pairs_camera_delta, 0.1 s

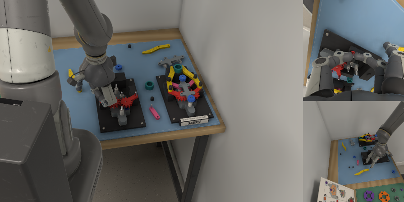R -168 -7 1127, -4 67 74, -62 -60 51, 1, tips 0 -13 156, 30 94 176, 0 11 160, -30 97 176. Base. Camera 1658, 5 -70 -71

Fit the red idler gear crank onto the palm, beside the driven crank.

position x=+1 y=+0 z=+1 rotation rx=+0.0 ry=-0.1 rz=+0.1 grip=+3 thumb thumb_x=+0 thumb_y=-3 thumb_z=+0 index index_x=+0 index_y=+0 index_z=+0 middle middle_x=+0 middle_y=+2 middle_z=+0 ring ring_x=+0 ring_y=+0 ring_z=+0 | base forward=+0 left=+0 turn_left=+0.0
